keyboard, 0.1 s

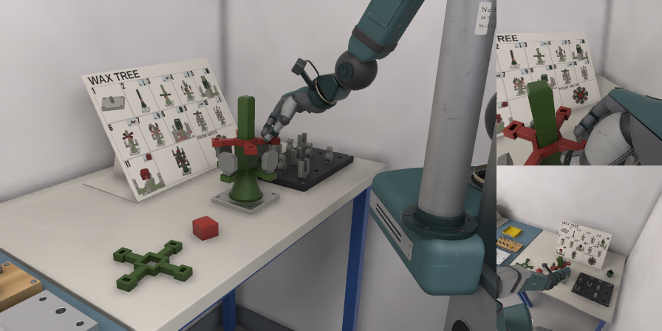R 42 267 948, -63 77 -7, -11 0 99, 13, tips 15 27 124, 15 67 125, 7 42 72. Base. Camera 1220, 0 34 94, 100 -1 0

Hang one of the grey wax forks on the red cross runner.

> r7 w6 i1 q1 l1 x1 thumb 0 2 -1 index 1 -2 0
